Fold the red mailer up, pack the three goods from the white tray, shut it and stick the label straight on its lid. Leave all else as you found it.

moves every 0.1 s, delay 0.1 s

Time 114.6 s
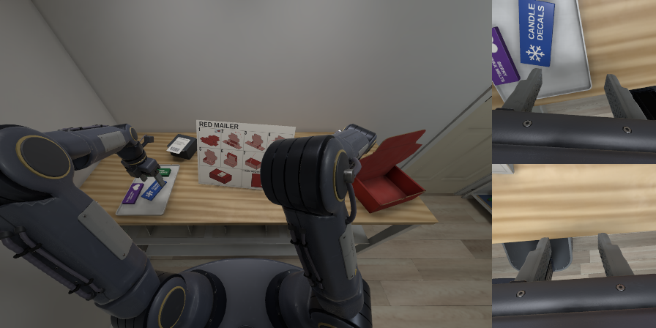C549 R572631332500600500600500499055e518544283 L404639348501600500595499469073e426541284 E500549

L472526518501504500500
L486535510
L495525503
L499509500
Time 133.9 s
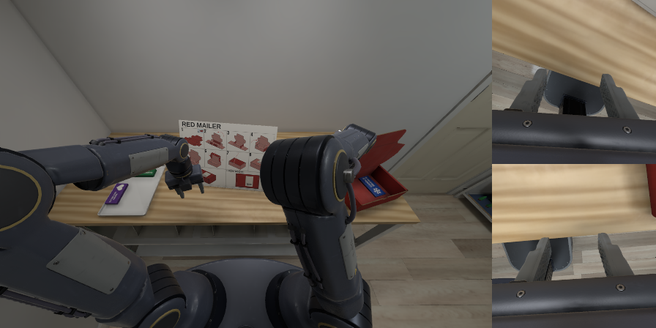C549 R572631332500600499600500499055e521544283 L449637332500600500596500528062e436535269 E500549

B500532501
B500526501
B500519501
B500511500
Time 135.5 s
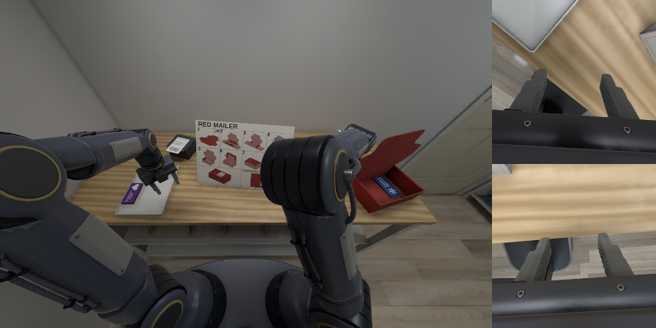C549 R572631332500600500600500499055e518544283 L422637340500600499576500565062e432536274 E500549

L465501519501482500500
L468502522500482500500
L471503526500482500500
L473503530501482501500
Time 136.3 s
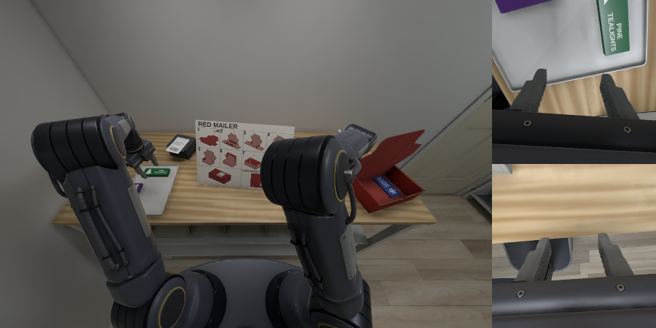C549 R572631332500600500600500499055e518544283 L396640364500600499529501596062e433548300 E500549

L478504533501482501500
L478507532501482500500
L484522524501487500500
L491534513501493500500
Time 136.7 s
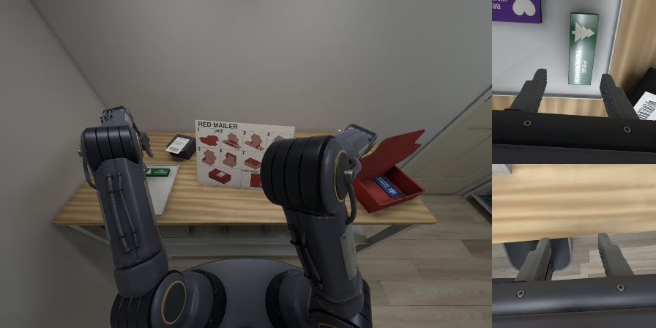C549 R572631332500600500600500499055e518544283 L386643379500600500503500600062e429562314 E500549

L497525505
hold
hold
hold
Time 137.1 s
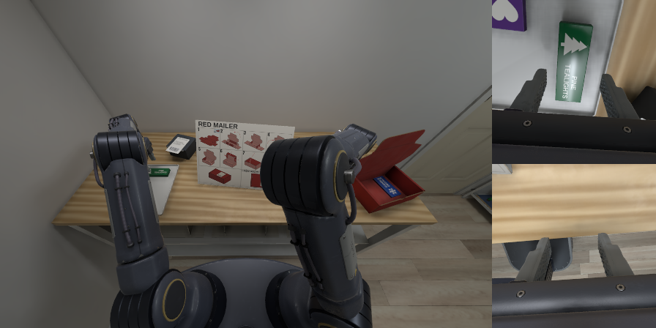C549 R572631332500600500600500499055e518544283 L385652381500600500499500600062e427569319 E500549

L503516498500501500500
L506531497500502500500
L505530497e504511509
L502517498
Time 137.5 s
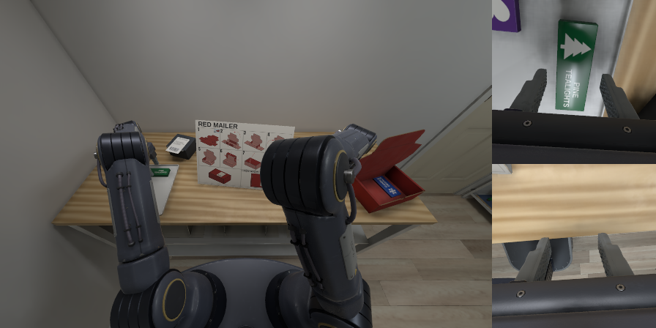C549 R572631332500600499600500499055e518544283 L387661380501600500500500600062e427571320 E500549

L501513499
L500512499
L501508499
hold
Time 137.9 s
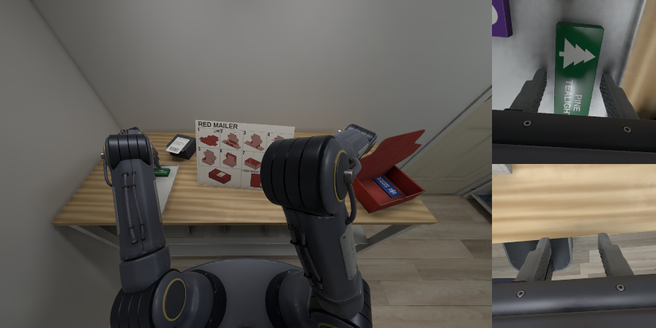C549 R572631332500600499600500499055e518544283 L386667380500600500501500600062e428574322 E500549

hold
L500498500500500501495
hold
L501499499500500500495
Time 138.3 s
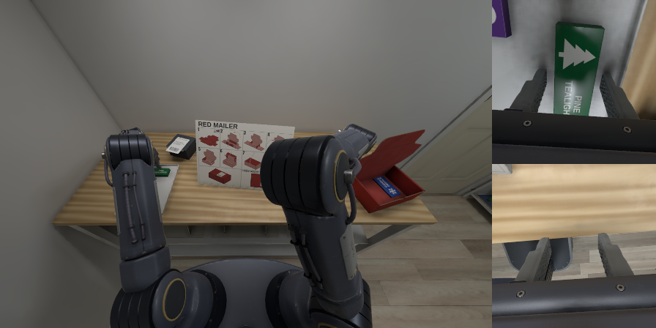C549 R572631332500600499600500499055e518544283 L386667380500600500501500600062e428574323 E500549

L501499499
L501499499500500500495
hold
L500499499500500500495
hold
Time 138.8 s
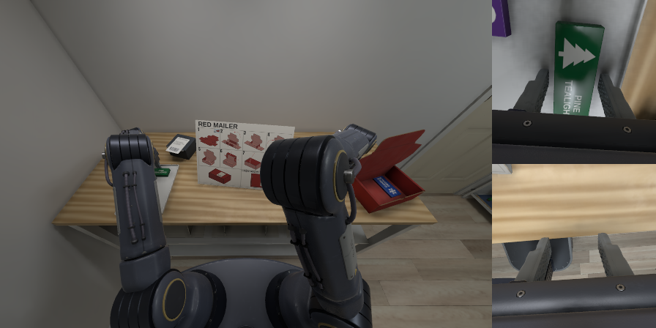C549 R572631332500600499600500499055e518544283 L387667380500600500501500600057e428574323 E500549

L501499499500500500495
hold
L501499499500500500495
hold
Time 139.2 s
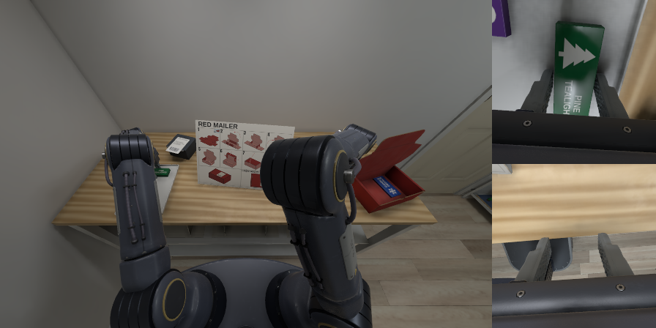C549 R572631332500600499600500499055e518544283 L387667380500600500501500600047e428574323 E500549

L500499499500500500495
hold
L500499499500500500495
L501499499500500500504
L501497499
L501487499
L500475500
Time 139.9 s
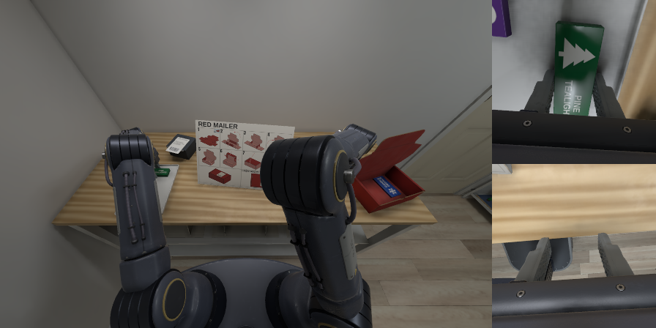C549 R572631332500600499600500499055e518544283 L387667380500600500501500600042e428574323 E500549

L500470500
L501472499
L501481499
hold
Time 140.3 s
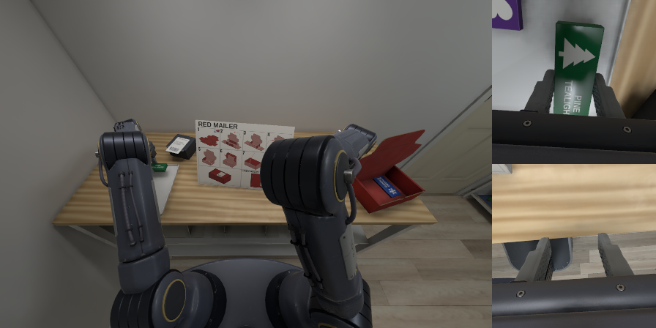C549 R572631332500600499600500499055e518544283 L387656380500600500501500600042e428569320 E500549

L500499499
hold
hold
hold
L502479497501508500500
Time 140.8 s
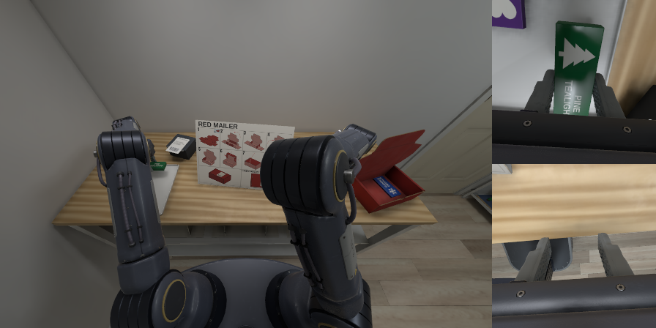C549 R572631332500600499600500499055e518544283 L386654380500600500501500600042e428569320 E500549

L505461493501516500500
L514465482500519500500
L523482471499519500500
L529492463500519500500
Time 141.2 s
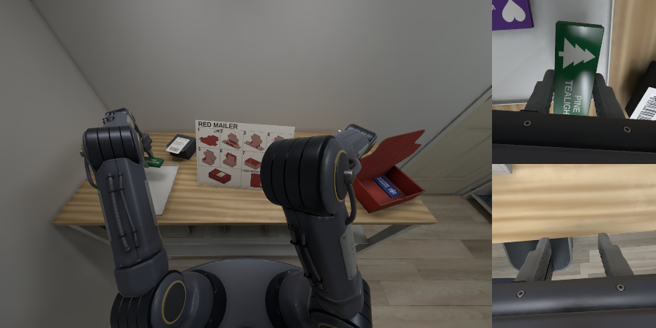C549 R572631332500600499600500499055e518544283 L389643377500600500519500598042e430561314 E500549

L532496459500518500500
L532497458499518500500
L532498459499518500500
L533498460499518500500
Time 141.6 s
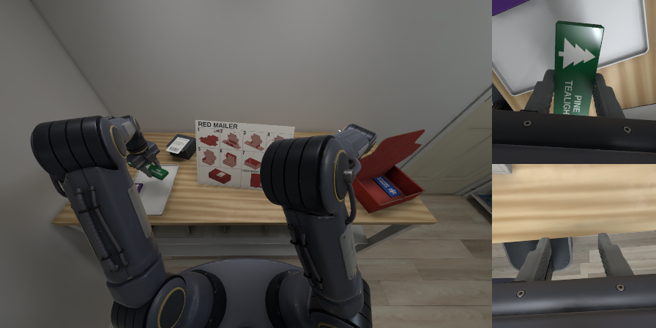C549 R572631332500600499600500499055e518544283 L402641360500600501546500589042e434546298 E500549

L535498462500519500500
L538498467500519500500
L542499472499519500500
L546499478499518500500
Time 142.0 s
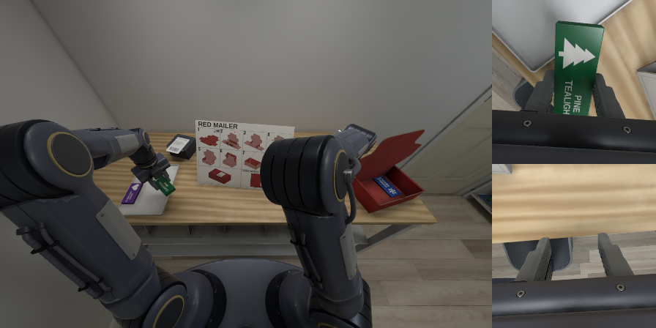C549 R572631332500600499600500499055e518544283 L417641344500600501569500572042e434538281 E500549

L548499483500518499500
L551498486500519499500
L551499488500518500500
L551499488500518500500e513498498
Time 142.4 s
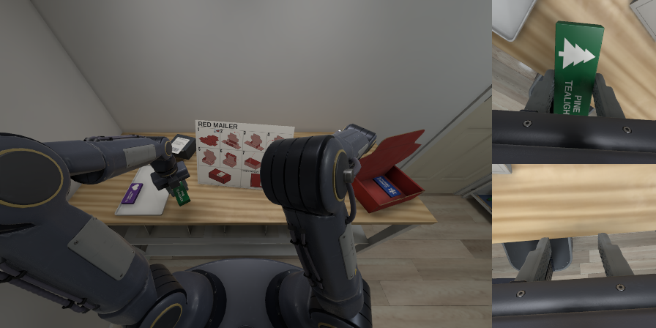C549 R572631332500600499600500499055e518544283 L438641336500600500587500550042e434536273 E500549

L547499489500517500500
L530499493500511500500
hold
hold
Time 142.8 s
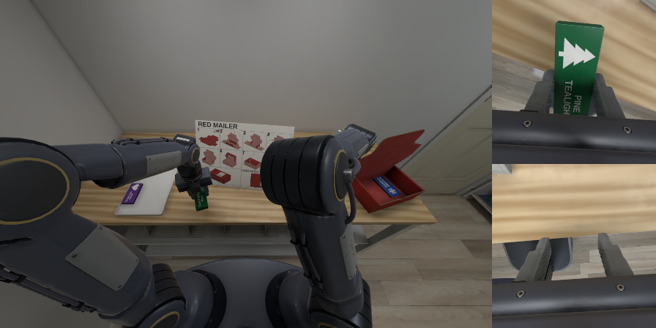C549 R572631332500600499600500499055e518544283 L456641332499600501596501528042e438535272 E500549

hold
L500499499
hold
B500498500
B500493500
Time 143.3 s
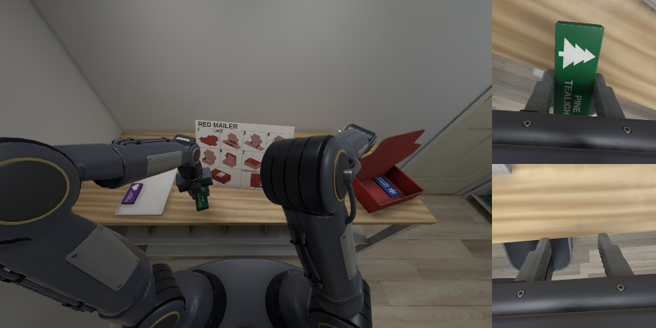C549 R572631332500600499600500499055e518544283 L456641332500600500596500528042e438535272 E500549

B500486500
B500479500
L502499499500500500500 B500472500
B500464500
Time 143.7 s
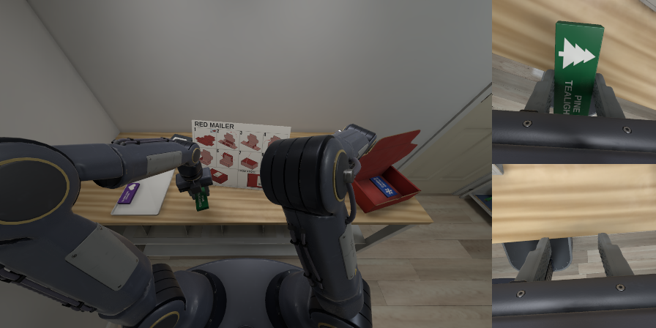C549 R572631332501600499600499499055e518544283 L456641332500600500596500528042e439535272 E500549

B500458500
B500451500
B501446499
B501442499
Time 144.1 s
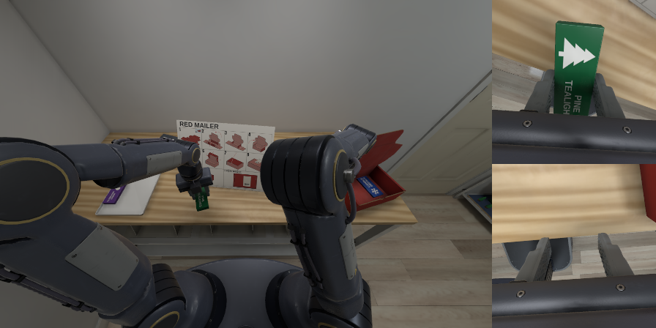C549 R572631332501600499600499499055e518544283 L456641332500600500596500528042e439535272 E500549

B500437500
B500435500
B500431500
B500430499
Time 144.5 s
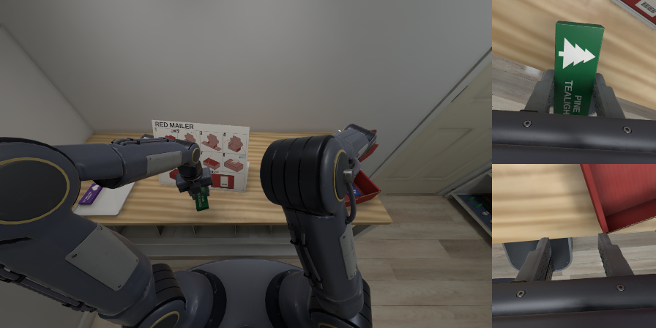C549 R572631332500600500600500499055e518544283 L456641332500600500596500528042e439535272 E500549

B500428499
B500429499
B500428500
B501430500
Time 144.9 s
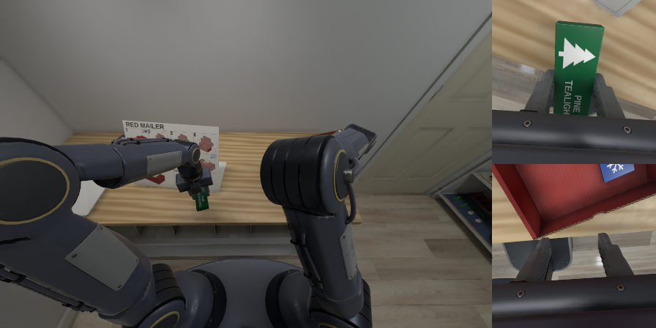C549 R572631332500600499600500499055e518544283 L456641332500600500596500528042e439535272 E500549

B501431500
B500434500
B500437500
B500441499
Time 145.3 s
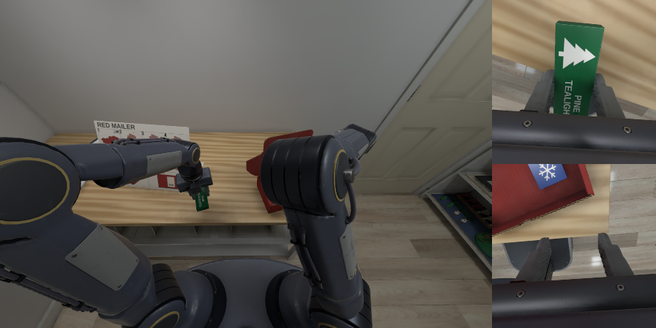C549 R572631332500600499600500499055e517544283 L456641332500600500596500528042e438535272 E500549

B500448499
B500453500
B501458500
B500464500
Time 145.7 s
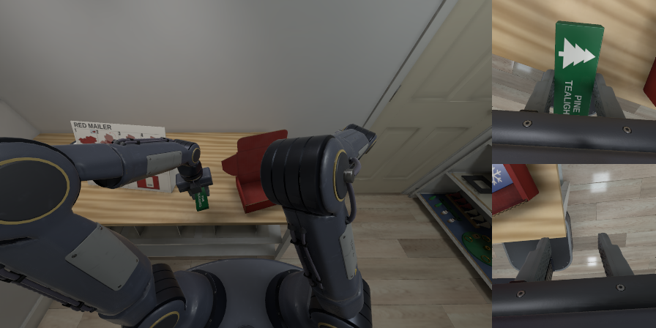C549 R572631332500600499600500499055e518544283 L456641332500600500596500528042e438535272 E500549

B500471500
B500480500
B500487500
hold
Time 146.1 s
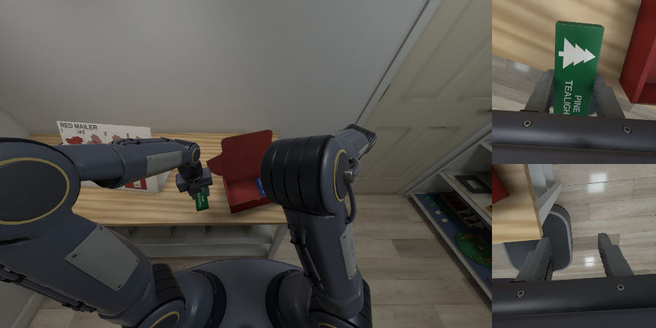C549 R571631332500600500600500499055e517544283 L456641332500600500596500528042e438535272 E500549

hold
hold
hold
hold
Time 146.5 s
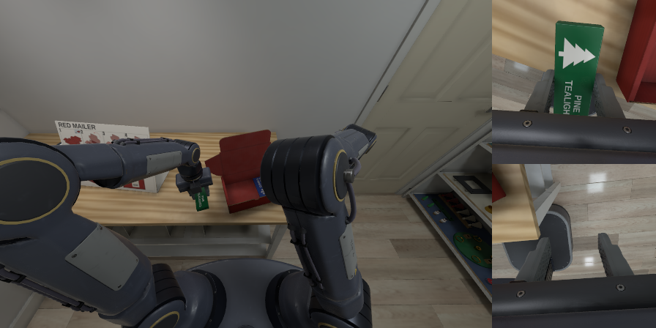C549 R572631332500600499600500499055e518544283 L456641332500600500596500528042e439535272 E500549

L519500507
L537500515
L546500518
L545500517
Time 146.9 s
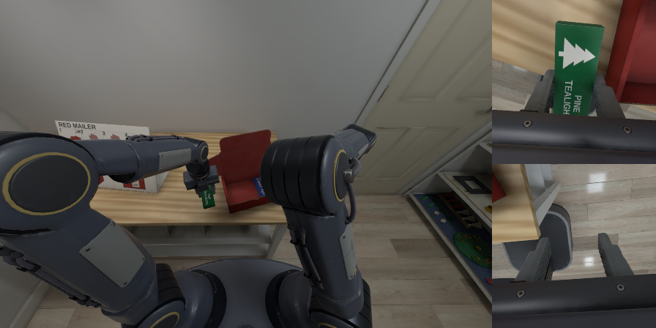C549 R572631332500600500600500499055e518544283 L464641335500600500596500528042e444535276 E500549

L545500517
L545501517
L544501517
L544500517
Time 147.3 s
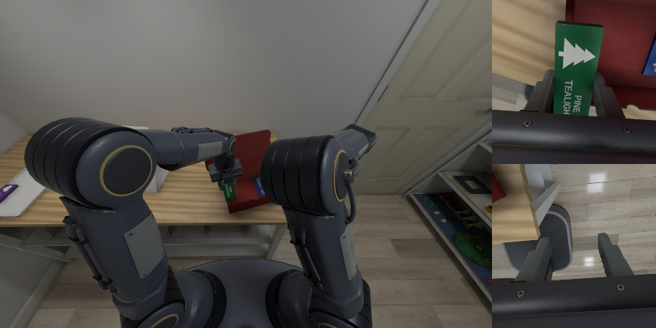C549 R572631332500600500600500499055e518544283 L483642343500600500596500528042e457538284 E500549

L544500518
L542500516
L525500509
hold
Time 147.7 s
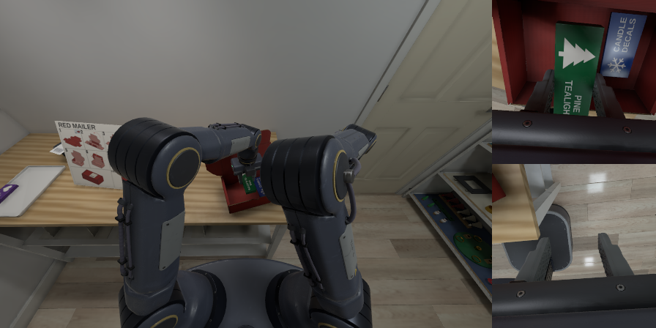C549 R572631332500600500600500499055e518544283 L502642350499600500596501528042e470544291 E500549

hold
hold
hold
hold
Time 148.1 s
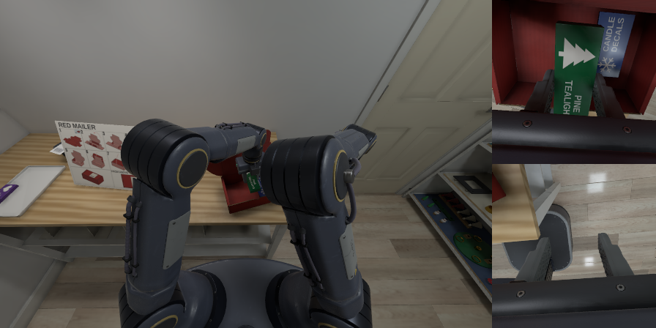C549 R572631332500600499600500499055e518544283 L505642351500600500596500528042e471545291 E500549

hold
L498499500
hold
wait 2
L499512500
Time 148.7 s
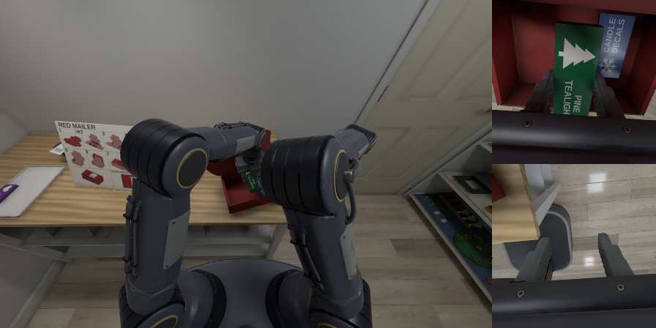C549 R572631332500600499600500499055e518544283 L504642351500600500596500528042e471545292 E500549

L498525502
L498531502
L499530501
L500530500
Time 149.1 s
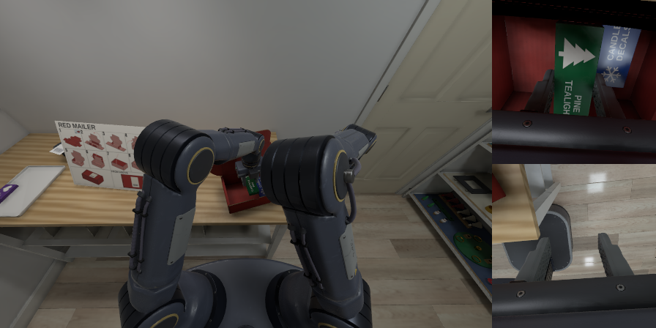C549 R572631332500600499600500499055e518544283 L504651352500600500596500528042e473548295 E500549

L500528499
L500521499
L499514499
L499511499
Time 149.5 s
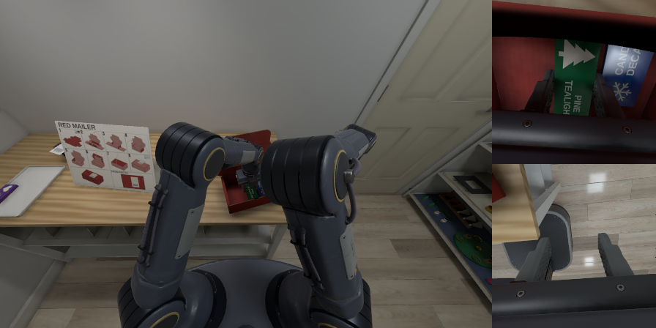C549 R572631332500600499600500499055e518544283 L504663352500600500596500528042e476552300 E500549

L499510499500500500510
L500505499500500500507
hold
hold
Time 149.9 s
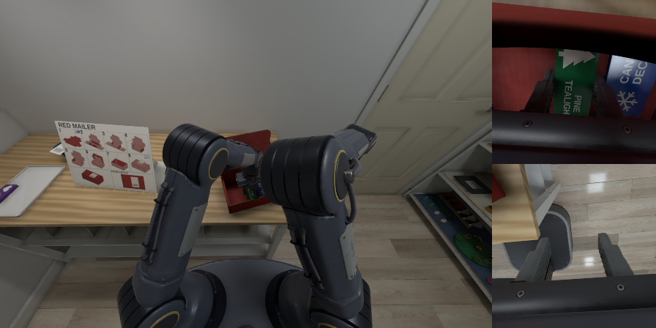C549 R572631332500600499600500499055e518544283 L504667352500600500596500528044e477554302 E500549

hold
hold
L499496499
L500477499
L500457498
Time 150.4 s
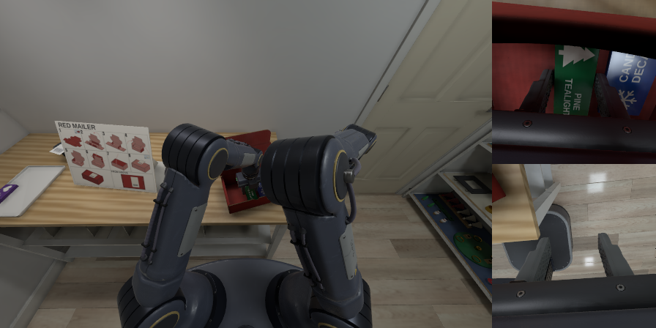C549 R572631332500600499600500499055e518544283 L504665352500600500596500528049e477554302 E500549

L497447496
L491450494500500500503e484480477
L477461489e478481477
L462476484e471482479
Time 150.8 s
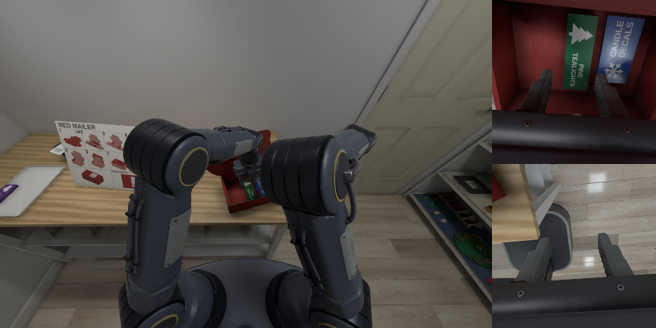C549 R572631332500600499600500499055e518544283 L501644351500600501596500528049e471546293 E500549

L453487482
L450493482
L450496481
L450496480500500500504
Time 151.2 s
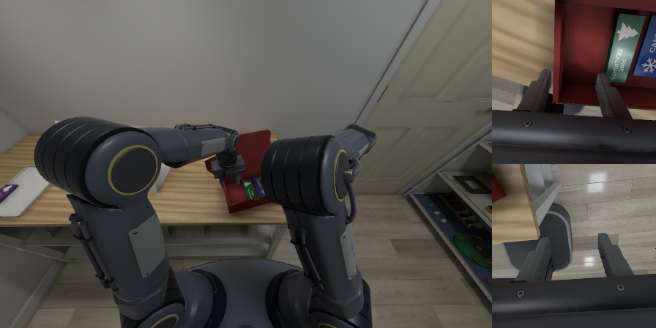C549 R572631332500600499600500499055e518544283 L481639344500600500596500528052e457538284 E500549

L449496480
L450496481
L451496481
L454497482
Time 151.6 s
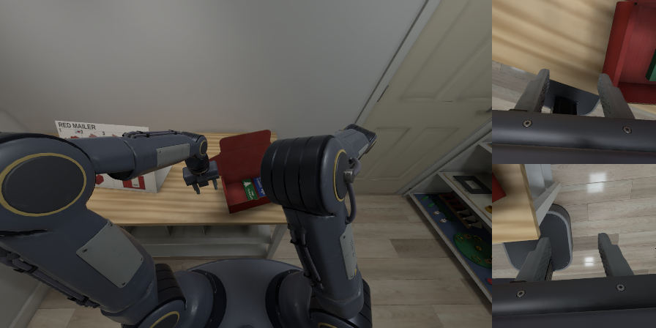C549 R572631332500600499600500499055e518544283 L459638336501600501596499528056e441535274 E500549

L472498489
L490499496499500501503
hold
hold
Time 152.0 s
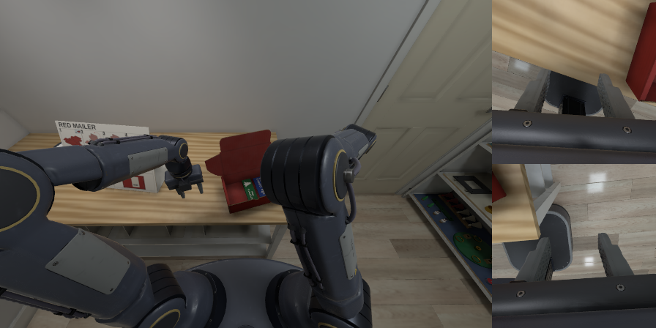C549 R572631332500600499600500499055e518544283 L449637332500600500596500528056e433535269 E500549

L501499499
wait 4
L501499499
hold
hold
hold
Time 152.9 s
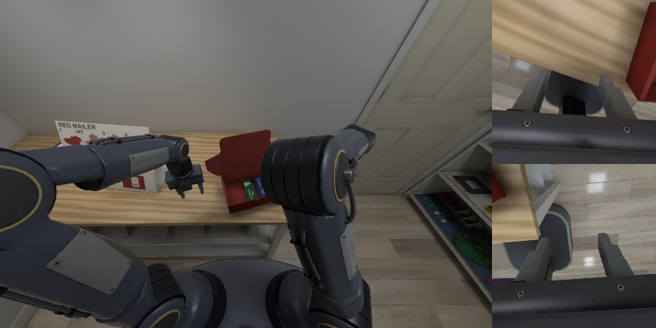C549 R572631332500600499600500499055e518544283 L449637332500600500596500528059e434535269 E500549

B500502500
B500506500
B500514500
B500522500
B500529500
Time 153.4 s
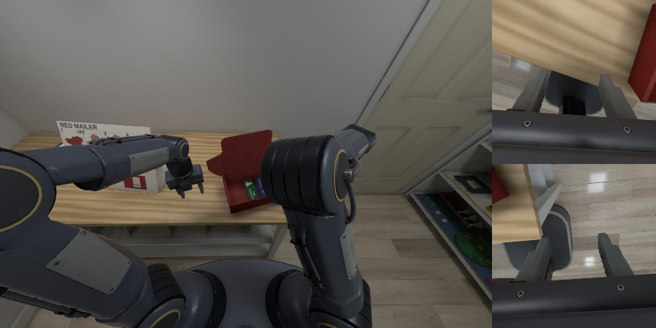C549 R571631332500600499600500499055e517544283 L449637332500600500596500528059e433535269 E500549

B500535500
B500541500
B500548500
B500554500
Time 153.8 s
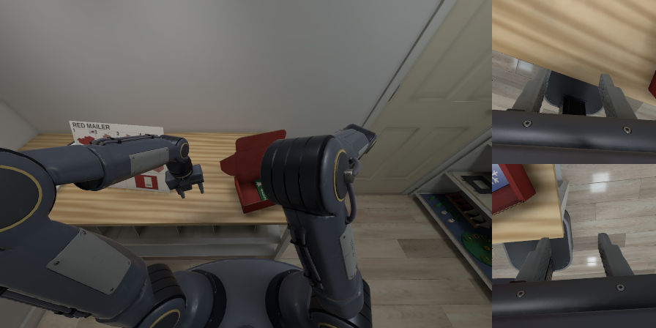C549 R571631332500600499600500499055e517544283 L449637332500600500596500528059e433535269 E500549

B500558500
B500563500
B500566500
B500569500
